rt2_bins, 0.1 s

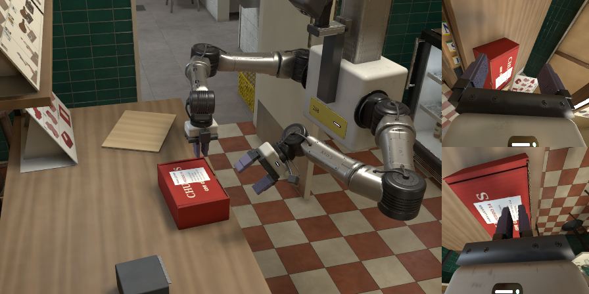R 545 -38 146, 2 0 -100, -99 12 -2, 14. L 504 205 184, 82 -10 -57, 57 -6 82, 94. Base. Camera 1130 1274 1022, -38 -77 -51, -90 44 2

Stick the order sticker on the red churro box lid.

0 126 112 135 129 129 128 109 128 128 128 128 128 128 1 128 128 128
